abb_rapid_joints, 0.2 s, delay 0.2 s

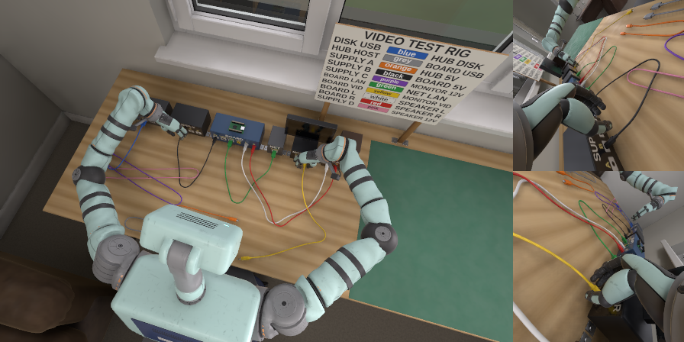R joints 97 67 -77 78 -73 75 86, 627 -200 791, 8 0 -100, -7 100 0, 17, tips 13 25 104, 20 53 105, 5 54 105. L joints 71 65 -24 82 143 -113 -25, 596 279 850, 6 0 -100, 2 100 0, 20, tips 13 -23 105, 20 -56 105, 5 -56 106. Torso joints 90. Base. Camera 169 -156 1792, 36 11 -93, 27 -96 -1
T_ROB_R: MoveAbsJ [97.2,67.0,-77.0,78.2,-72.6,74.7,86.3], vmax, fine, tool0;
T_ROB_R: g_MoveTo 16.6;
T_ROB_R: Set_thumb [13.1,24.5,104.3];
T_ROB_R: Set_index [20.1,53.4,105.3];
T_ROB_R: Set_middle [5.2,54.1,105.1];
T_ROB_L: MoveAbsJ [70.9,65.3,-23.8,81.6,143.1,-113.0,-24.9], vmax, fine, tool0;
T_ROB_L: g_MoveTo 20.5;
T_ROB_L: Set_thumb [12.8,-22.9,104.6];
T_ROB_L: Set_index [20.1,-56.0,105.1];
T_ROB_L: Set_middle [5.2,-56.0,105.6];
Set_torso [89.7];
Set_base [0.0,0.0,0.0];

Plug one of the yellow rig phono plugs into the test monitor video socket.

T_ROB_R: MoveAbsJ [97.2,67.0,-77.0,78.2,-72.6,74.8,86.2], vmax, fine, tool0;
T_ROB_R: g_MoveTo 6.6;
T_ROB_R: Set_thumb [13.1,29.5,104.4];
T_ROB_R: Set_index [20.1,48.4,105.3];
T_ROB_R: Set_middle [5.2,49.1,105.1];
T_ROB_L: MoveAbsJ [70.9,65.3,-23.8,81.7,143.0,-113.0,-24.9], vmax, fine, tool0;
T_ROB_L: g_MoveTo 20.8;
T_ROB_L: Set_thumb [12.7,-22.7,104.6];
T_ROB_L: Set_index [20.7,-56.5,105.2];
T_ROB_L: Set_middle [5.2,-56.4,105.4];
